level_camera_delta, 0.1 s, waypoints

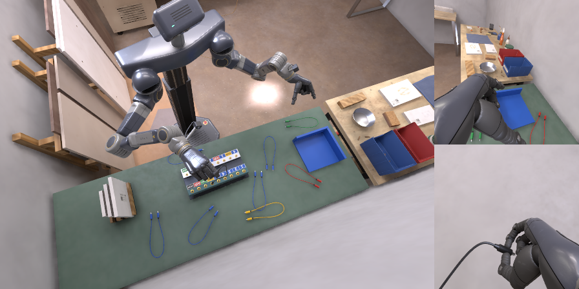R 4 702 134, 60 56 -58, 35 -83 -44, 0, tips 18 35 105, 21 56 106, 6 45 63, -10 43 56, -22 42 51. L 452 857 564, 22 65 -73, -96 0 -29, 72, tips 15 12 123, 16 -105 124, 6 -44 74, -10 -40 66, -22 -39 60. Base. Camera 2131, 1 94 35, 100 -1 0

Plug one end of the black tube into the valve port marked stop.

R500500500500501500501t504514493i500488493m500500500r500499500l501500500 L501500500500501501501t500500500i501500500m500500500r500499500l500500500 B500500500
